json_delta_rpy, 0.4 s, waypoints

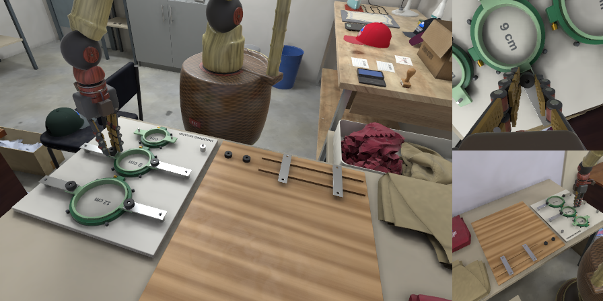R 555 0 63, 0 0 -100, 100 -2 0, 23. Base. Camera 832 615 559, -62 -45 -64, -61 79 4

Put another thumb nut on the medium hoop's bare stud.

{"arm": {"position": {"x": -1.6, "y": 0.1, "z": -0.7}, "rotation": {"roll": 0.2, "pitch": 0.3, "yaw": -58.1}, "grip": 0.13}, "base": {"forward": 0.1, "left": 0.0, "turn_left": 0.0}}
